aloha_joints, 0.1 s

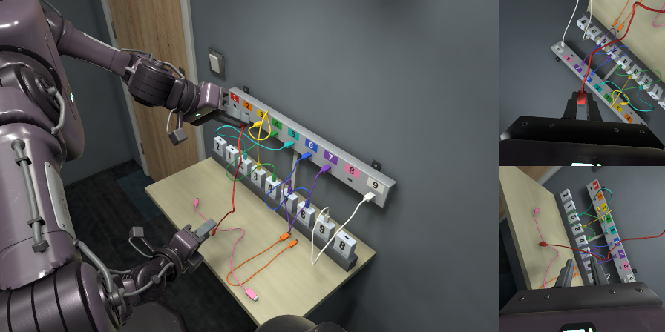R joints 16 81 -102 120 54 11 -25, 325 -213 168, 79 54 -27, 42 -16 89, 32. L joints 53 3 -77 113 -3 -105 125, 450 -138 386, 82 -8 -56, -35 71 -62, 15. Torso joints 947. Base. Camera 174 -732 796, 35 69 -63, 89 -45 0
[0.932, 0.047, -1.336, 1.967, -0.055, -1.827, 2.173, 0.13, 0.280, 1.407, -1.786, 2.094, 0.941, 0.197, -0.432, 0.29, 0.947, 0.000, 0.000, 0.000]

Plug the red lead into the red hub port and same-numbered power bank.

[0.926, 0.002, -1.253, 1.976, -0.093, -1.877, 2.159, 0.00, 0.275, 1.375, -1.797, 2.096, 0.956, 0.123, -0.849, 0.29, 0.947, 0.000, 0.000, 0.000]
